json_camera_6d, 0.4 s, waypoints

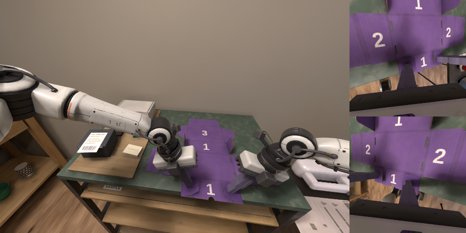R 200 254 459, -36 74 57, 92 37 11, 0. L 53 243 474, 36 79 49, 92 -23 -30, 0. Base. Camera 1373, 0 -82 -57
{"right": {"position": [0.200, 0.254, 0.459], "rotation": [0.130, -0.563, 0.816, 0.924, 0.366, 0.106], "gripper": 0.000}, "left": {"position": [0.053, 0.243, 0.474], "rotation": [0.125, -0.563, 0.817, 0.925, -0.232, -0.302], "gripper": 0.000}, "base": [0.000, 0.000, 0.000]}

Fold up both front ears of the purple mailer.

{"right": {"position": [0.212, 0.241, 0.449], "rotation": [0.132, -0.563, 0.816, 0.952, 0.301, 0.054], "gripper": 0.000}, "left": {"position": [0.040, 0.228, 0.466], "rotation": [0.124, -0.562, 0.818, 0.952, -0.164, -0.257], "gripper": 0.000}, "base": [0.000, 0.000, 0.000]}
